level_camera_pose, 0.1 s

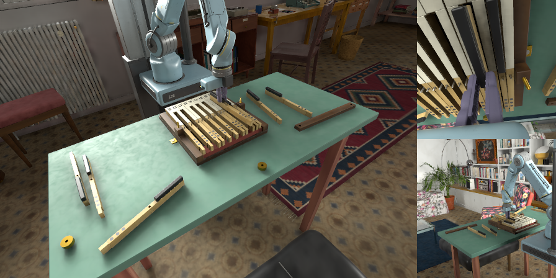R 25 390 719, 1 100 -2, 85 0 52, 10. Base. Camera 479, -5 63 78, 100 8 0
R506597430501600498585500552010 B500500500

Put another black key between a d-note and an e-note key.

R506599430501600498585500552000
